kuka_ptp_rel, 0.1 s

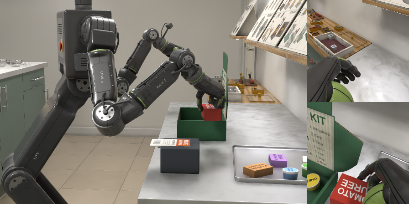R joints -7 35 25 129 49 -85 34, 395 -337 136, 13 40 -91, 95 -31 0, 33, tips 15 14 124, 16 78 126, 7 45 63, -10 42 57, -22 42 51. L joints 30 14 15 112 22 -93 46, 558 301 230, 41 -53 -74, -79 -61 0, 62, tips 15 -9 125, 21 -85 126, 4 -86 125, -12 -86 122, -27 -88 109. Torso joints 435. Base. Camera -244 -1741 415, 29 94 -17, 96 -30 0

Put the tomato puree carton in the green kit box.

R: PTP_REL {A1 2.09, A2 -1.90, A3 -5.82, A4 2.82, A5 -5.69, A6 -1.92, A7 4.12}
R: GRIP(17.8)
R: SET_ring({ring_x 0.1, ring_y 1.1, ring_z -0.9})
